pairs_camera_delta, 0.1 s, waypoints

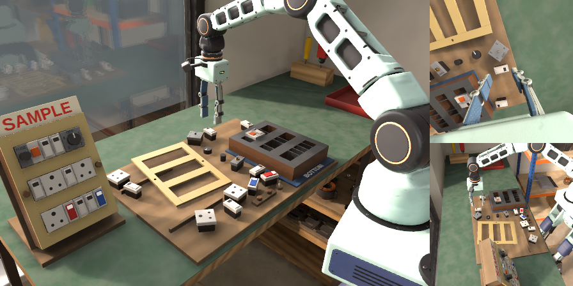R -13 -92 1215, -2 88 48, -64 -38 67, 55. Base. Camera 611, 2 -87 -49

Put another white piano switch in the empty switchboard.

position x=-1 y=+26 z=+15 | base forward=+0 left=+0 turn_left=+0.0
